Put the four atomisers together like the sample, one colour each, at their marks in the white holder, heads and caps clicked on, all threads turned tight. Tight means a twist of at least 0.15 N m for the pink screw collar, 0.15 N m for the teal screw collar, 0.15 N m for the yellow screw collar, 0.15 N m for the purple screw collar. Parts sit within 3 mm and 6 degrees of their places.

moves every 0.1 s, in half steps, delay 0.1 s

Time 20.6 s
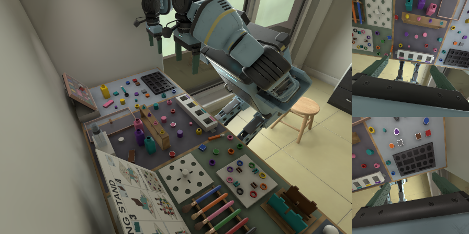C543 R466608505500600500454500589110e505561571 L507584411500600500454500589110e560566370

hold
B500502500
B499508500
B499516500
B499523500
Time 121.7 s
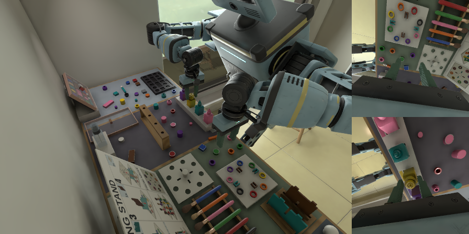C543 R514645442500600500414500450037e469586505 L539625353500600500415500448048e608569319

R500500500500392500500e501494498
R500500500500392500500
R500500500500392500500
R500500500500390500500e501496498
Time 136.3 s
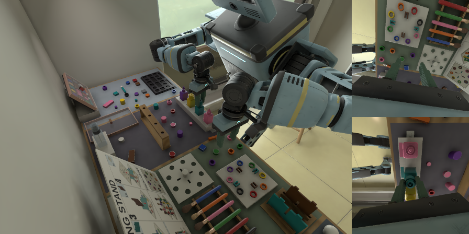C543 R524644427500600500422499437026e475600486 L539625353500600500415500448048e608569319

R501508498500612500500e498492501
R501508498500610500500
R500508500500612500500
R498508499500610500500
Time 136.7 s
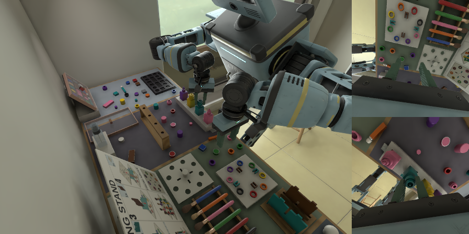C543 R524644427500600500403500525026e474599486 L539625353500600500415500448048e608569319

R498508499500610500500
R498508499500612500500
R498508499500612500500e498484501
R498508499500612500500e496474501
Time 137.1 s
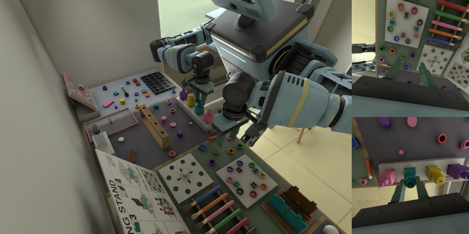C543 R524644427500600500444500583026e475601486 L539625353500600500415500448048e608569319

R498508499500612500500e500494500
R498508499500612500500e502512501
R498508499500604500500e502514501
R498508499500566500500
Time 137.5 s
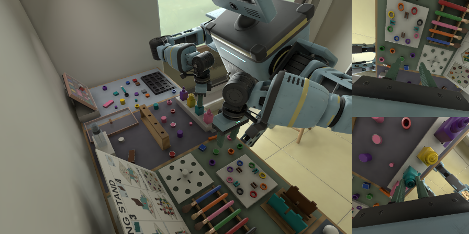C543 R524644427500600500532500595026e474599486 L539625353500600500415500448048e608569319

hold
hold
hold
R498508501500502500510
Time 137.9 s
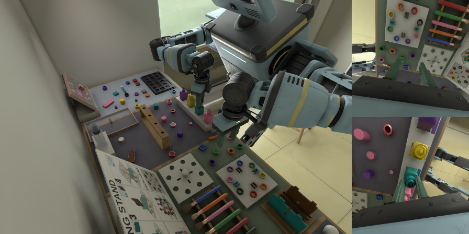C543 R524644427500600500550500587026e475599486 L539625353500600500415500448048e608569319

hold
hold
hold
R500498500500474500500
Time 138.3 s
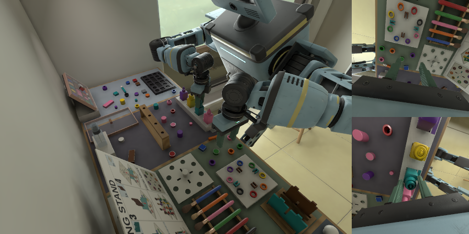C543 R523645427500600500550500586036e474600486 L538625353500600500415500448048e608569319

R500498500500428500500
R500498500500396500500
R500498500500386500500e498484499
R500498500500384500500
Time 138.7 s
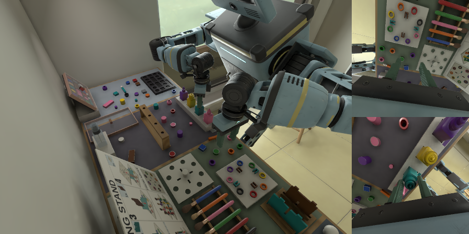C543 R524645427500600500507500600036e474599486 L538625353500600500415500448048e608569319

R500498500500384500500
R500498500500384500500
R500498500500386500500e501488498
R500498500500384500500
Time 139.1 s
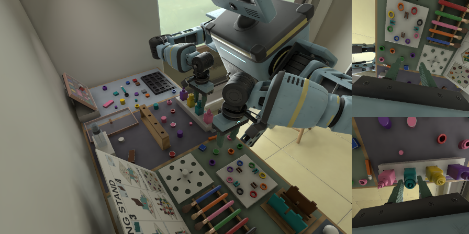C543 R524644427500600500428500569036e474596486 L538625353500600500415500448048e608569319

R500498500500386500500
R500500500500384500500
R500500500500384500500e501490498
R500500500500384500500
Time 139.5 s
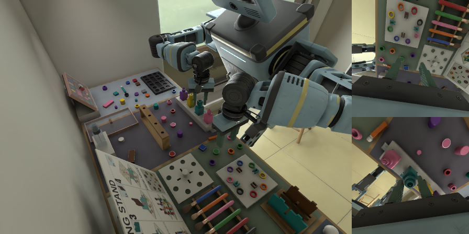C543 R524644427500600500400500490036e474595486 L539625353500600500415500448048e608569319

R500500500500384500500
R500500500500384500500
R500498500500384500500e501488498
R500498500500384500500
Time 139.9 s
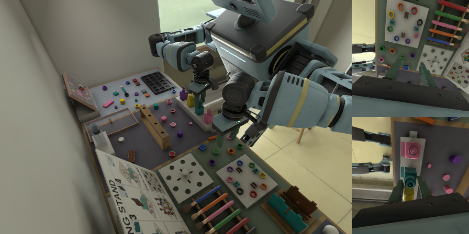C543 R524644427500600500443500418036e474593486 L539625353500600500415500448048e608569319

R501500498500384500500
R500502500500384500500
R500500500500386500500e498490501
R500500500500386500500
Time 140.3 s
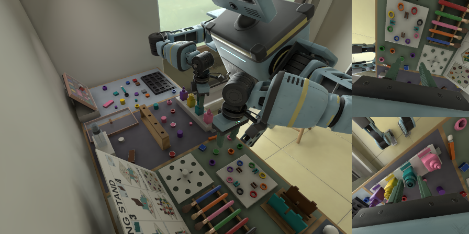C543 R524644427500600500527500404036e474592486 L539625353500600500415500448048e608569319

R500500500500384500500
R500500500498410499500
R500500500498456499500
R500500500500488500483
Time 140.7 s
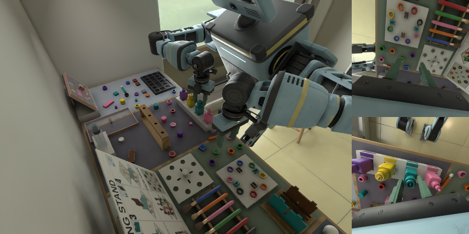C543 R524644427500600500587500451036e474591486 L539625353500600500415500448048e608569319

hold
hold
hold
R500500500500526500500
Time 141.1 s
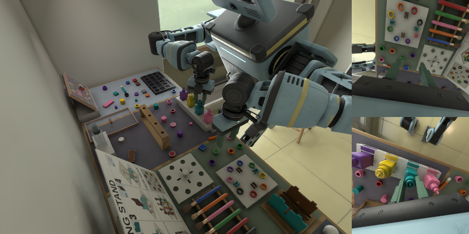C543 R524644427500600500590500456027e474591486 L539625353500600500415500448048e608569319

R500500500500572500500e500498500
R500500500500606500490
R500500500500616500500
R500502500500616500500
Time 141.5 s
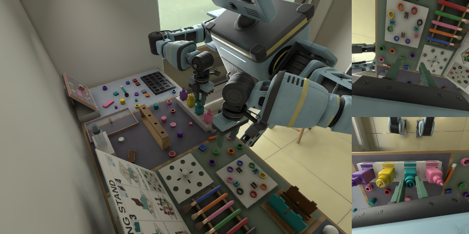C543 R524644427500600500560500420027e474591486 L539625353500600500415500448048e608569319

R500502500500616500500e500502500
R500502500500616500500
R500502500500616500500
R500502500500616500500
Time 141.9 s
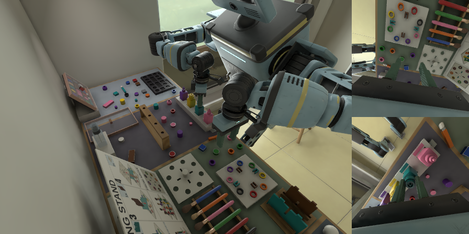C543 R524644427500600500478500402026e474592486 L539625353500600500415500448048e608569319

R500502500500616500500
R500502500500616500500e500504500
R500502500500616500500
R500502500500616500500
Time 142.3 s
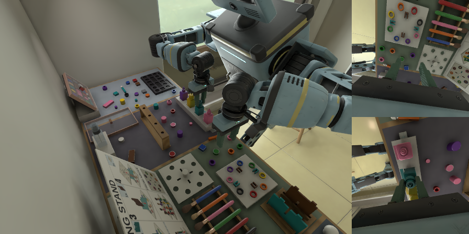C543 R524644427500600500411500454026e474594486 L539625353500600500415500448048e608569319

R500502500500616500500
R500502500500614500500
R500502500500616500500e499504502
R500502500500616500500
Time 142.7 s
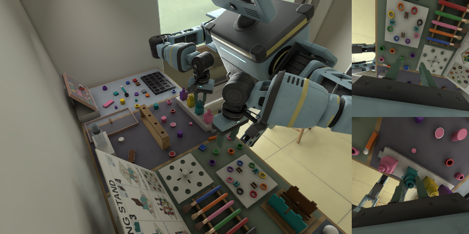C543 R524644427500600500407500538026e474596486 L539625353500600500415500448048e608569319

R500502500500616500500
R500502500500616500500
R500502500500616500500
R500502500500616500500e502508499
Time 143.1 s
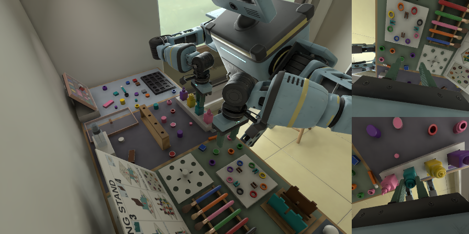C543 R524644427500600500469500595026e474598486 L539625353500600500415500448048e608569319

R500502500500616500500
R500502500500590500500
R500502500500544500500
hold
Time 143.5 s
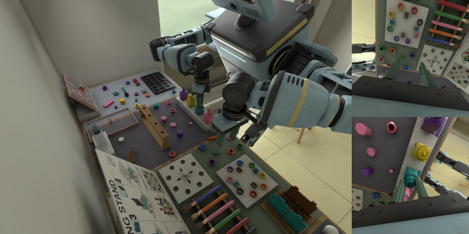C543 R524644427500600500547500588026e475600486 L539625353500600500415500448048e608569319

hold
R500502500500498500510
hold
hold
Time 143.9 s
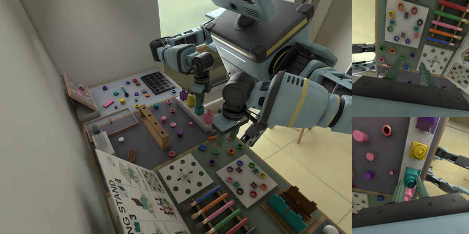C543 R524645427500600500551500586035e475600486 L539625353500600500415500448048e608569319

hold
R500500500500492500500
R500500500500452500500
R500500500500408500500
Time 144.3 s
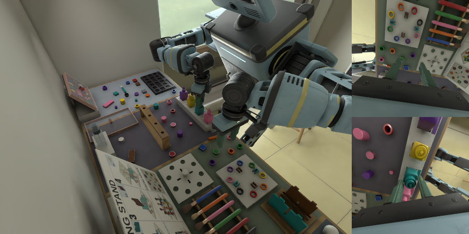C543 R524645427500600500545500589036e475600486 L539625353500600500415500448048e608569319

R500500500500388500500e498484499
R500500500500386500500
R500498500500384500500
R500500500500382500500
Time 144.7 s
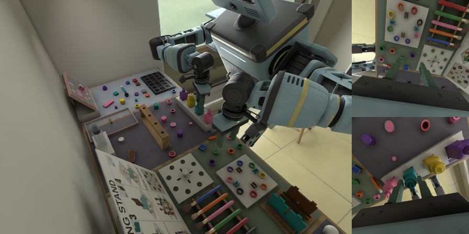C543 R524645427500600500465500594036e474598486 L539625353500600500415500448048e608569319

R500500500500384500500e498490501
R500500500500386500500
R500498500500384500500
R500500500500384500500e498488501
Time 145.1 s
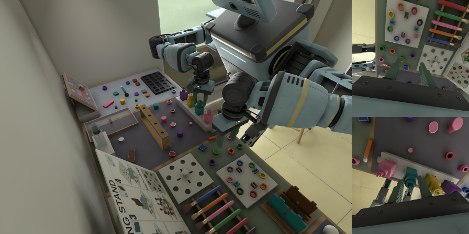C543 R524645427500600500406500533036e474596486 L539625353500600500415500448048e608569319

R500500500500384500500
R500500500500384500500
R500500500500384500500
R500500500500384500500e501492498
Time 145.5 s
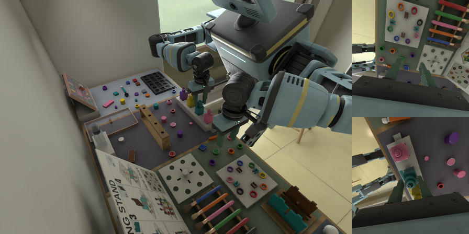C543 R524645427500600500414500449036e474594486 L539625353500600500415500448048e608569319

R500500500500384500500
R500500500500384500500
R500500500500384500500e501492498
R500500500500384500500
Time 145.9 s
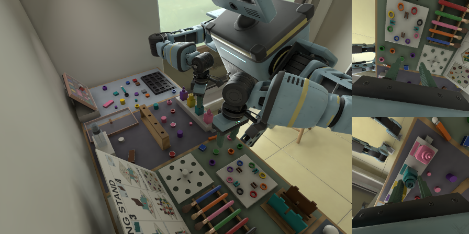C543 R524645427500600500484500401036e474593486 L538625353500600500415500448048e608569319

R500500500500384500500
R500500500498384499500e500488500
R500500500498384499500
R500498500500392500500
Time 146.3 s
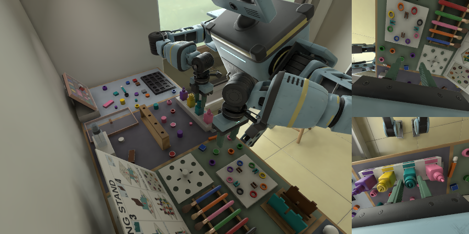C543 R524645427500600500565500424036e474591486 L539625353500600500415500448048e608569319

R500500500500432500500
R500500500500476500483
R500500500500496500500
hold
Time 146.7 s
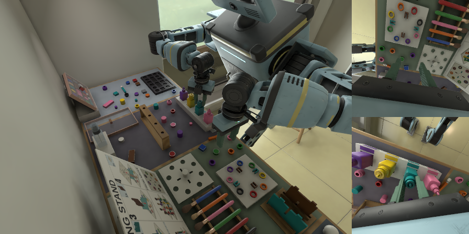C543 R524645427500600500590500457027e474590486 L538625353500600500415500448048e608569319

hold
R500500500500508500500
R500500500500548500500
R500500500500592500490
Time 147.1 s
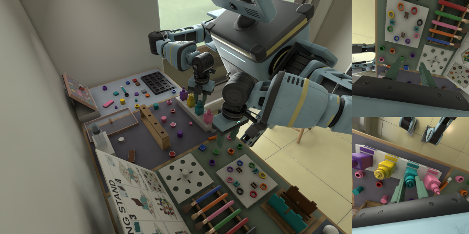C543 R524645427500600500587500451026e474590486 L538625353500600500415500448048e608569319

R500500500500614500500
R500500500500616500500e500500500
R500502500500614500500
R500502500500614500500
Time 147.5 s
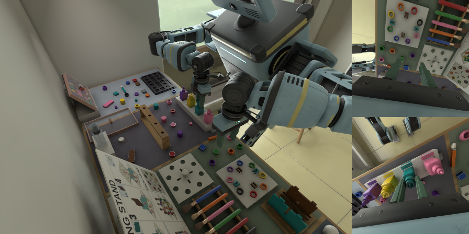C543 R524645427500600500522500402026e474592486 L538625353500600500415500448048e608569319

R500500500500616500500
R500502500500616500500
R500502500500614500500
R500502500500616500500e500502500
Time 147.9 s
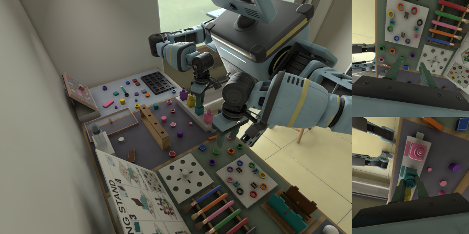C543 R524645427500600499440499420026e474593486 L539625353500600500415500448048e608569319

R500502500500618500500
R500502500500616500500
R500502500501616498500
R500502500501616498500
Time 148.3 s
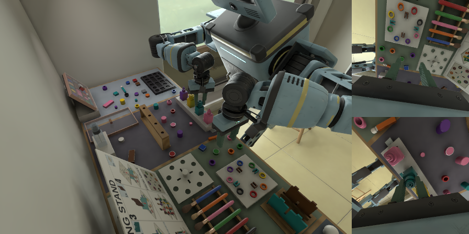C543 R524645427500600499400500494026e474595486 L539625353500600500415500448048e608569319

R500502500500616500500e499506502
R500502500500616500500
R500502500500616500500
R500502500501616498500
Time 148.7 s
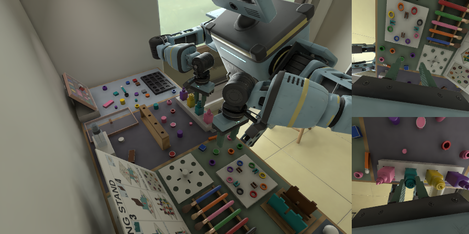C543 R524645427499600500432500573026e474597486 L539625353500600500415500448048e608569319

R500502500501614498500e499508504
R500502500500614500500
R500502500500616500500
R500502500500608500500
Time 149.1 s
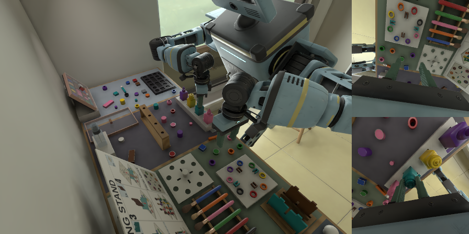C543 R524645427500600500511500599026e474598486 L539625353500600500415500448048e608569319

R500502500500568500500
hold
hold
hold
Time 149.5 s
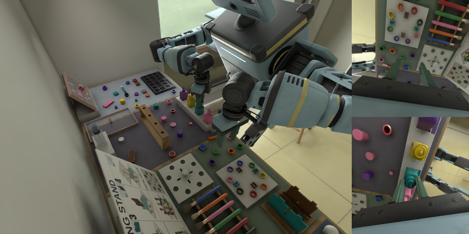C543 R524645427500600500550500587026e475601486 L539625353500600500415500448048e608569319

R500502500500500500510
hold
hold
hold
R500500500498474499500
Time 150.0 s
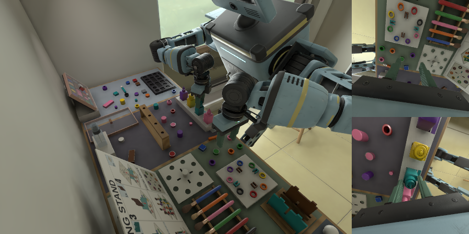C543 R524645427500600500550500586036e475601486 L538625353500600500415500448048e608569319

R500500500498428499500
R500500500500396500500e495484503
R500498500500386500500
R500500500500384500500
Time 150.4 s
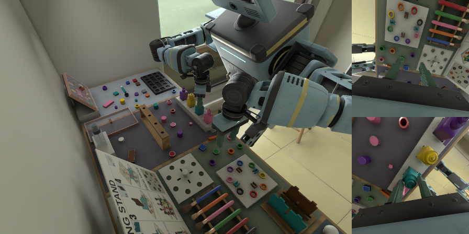C543 R524645427500600500507500600036e474599486 L538625353500600500415500448048e608569319

R500500500500384500500
R500500500500384500500
R500500500500384500500e498484499
R500500500500384500500
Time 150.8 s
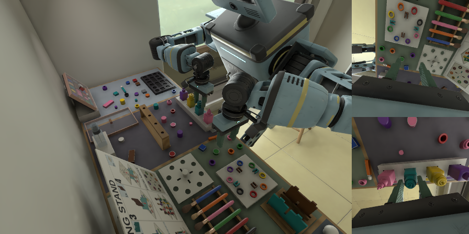C543 R524645427500600499428500569036e474598486 L538625353500600500415500448048e608569319

R500498500500384500500
R500500500500386500500
R500500500499384502500
R500500500499384502500e498486499
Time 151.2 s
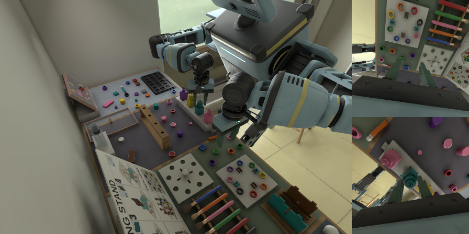C543 R524645427500600500401500490036e474595486 L539625353500600500415500448048e608569319

R500500500500384500500
R500500500500386500500
R500500500500386500500
R500500500500384500500e500488500
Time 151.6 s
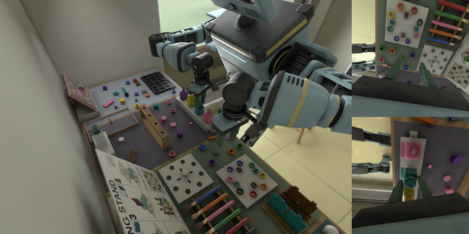C543 R524645427500600500443500418036e474593486 L539625353500600500415500448048e608569319

R500500500500384500500
R500500500500384500500
R500500500500386500500
R500500500500384500500
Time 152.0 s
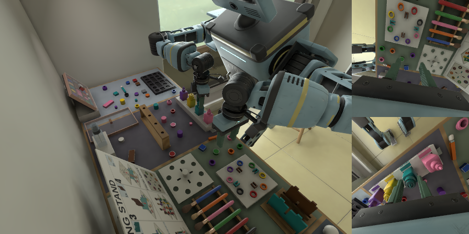C543 R524645427500600500527500404036e474592486 L539625353500600500415500448048e608569319

R500500500500384500500e498490501
R500500500500410500500
R500498500500456500500
R500500500500488500480
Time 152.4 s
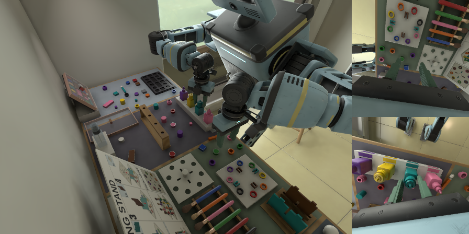C543 R524645427500600500587500452036e474590486 L539625353500600500415500448048e608569319

hold
hold
R500500500
R500500500500528500500
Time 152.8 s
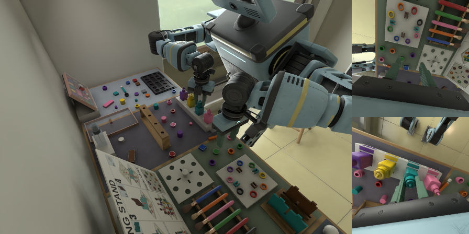C543 R524645427500600500590500456026e474590486 L538625353500600500415500448048e608569319

R500500500500574500500
R500500500500604500500
R500500500500614500500
R500500500500616500500e500502500
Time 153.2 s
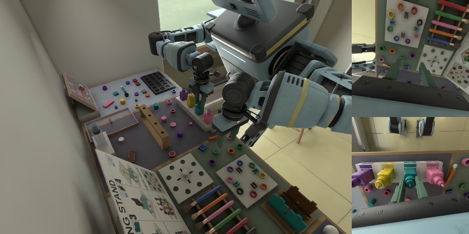C543 R524645427500600500561500421026e474592486 L538625353500600500415500448048e608569319

R500500500500616500500
R500500500500614500500
R500500500500616500500
R500500500500616500500
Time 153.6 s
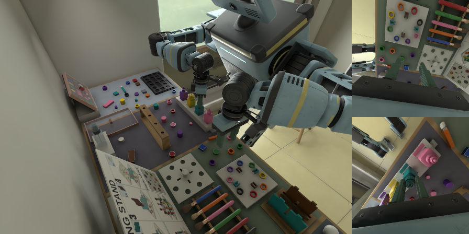C543 R524645427500600500479500402026e474593486 L539625353500600500415500448048e608569319

R500502500500616500500e500502500
R500502500500616500500
R500500500500616500500
R500500500500616500500
